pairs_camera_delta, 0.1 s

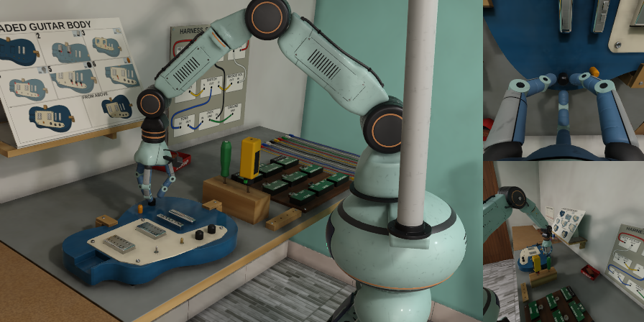R -236 86 1438, -8 94 34, -93 5 -37, 26, tips 0 -22 147, 18 10 147, -18 11 147. Base. Camera 626, 7 -94 -34

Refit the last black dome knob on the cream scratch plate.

position x=-1 y=+12 z=+5 rotation rx=+0.0 ry=-0.3 rz=-0.1 grip=-10 thumb thumb_x=+0 thumb_y=+6 thumb_z=+0 index index_x=-5 index_y=-3 index_z=+0 middle middle_x=+4 middle_y=-3 middle_z=+0 | base forward=+0 left=+0 turn_left=+0.0
